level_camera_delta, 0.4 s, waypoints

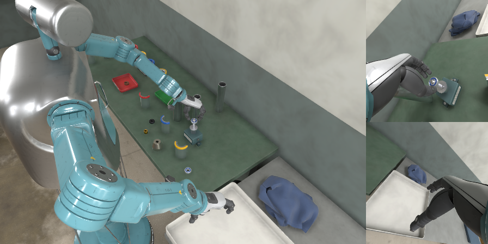R 100 840 423, 0 100 0, 94 0 35, 96, tips 15 -12 123, 21 106 124, 4 106 125. L 72 973 978, 6 100 1, -99 6 -11, 34, tips 15 -22 125, 24 -71 126, 7 -71 125. Base. Camera 1974, 1 72 70, 100 -2 0

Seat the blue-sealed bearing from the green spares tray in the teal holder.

R500500500 L500500500500500500483t500491500i499509500m500508501 B500500500
